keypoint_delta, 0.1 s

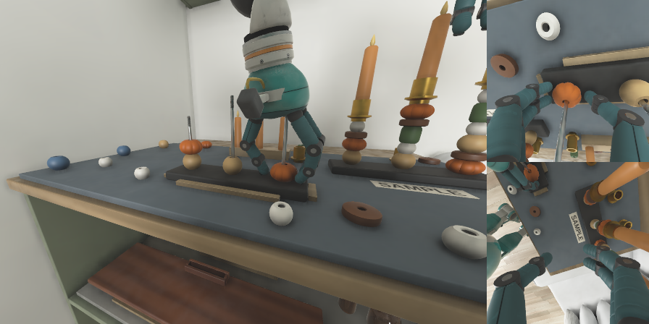R 276 -121 221, 1 100 1, 61 -1 79, 46, tips 0 -32 146, 12 31 147, -12 31 147. L 63 82 253, 21 96 17, -84 9 53, 48, tips 0 34 145, 12 -31 147, -12 -32 147. Base. Head -4 16. Camera 132, 0 27 96, 100 0 0

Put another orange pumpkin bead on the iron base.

R500500500498500496503500504t500499500i500500500m500500500 L495481492496501502504500497t500501500i500500500m500500500 B500500500
